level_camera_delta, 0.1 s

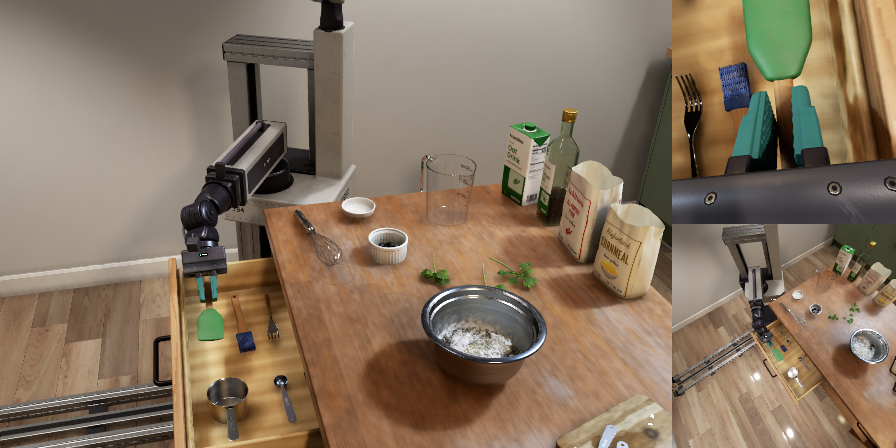R -281 904 1223, 16 68 -71, -98 0 -22, 15. Base. Camera 1009, 0 51 86, 100 0 0

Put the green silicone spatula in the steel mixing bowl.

R500472500500500500485
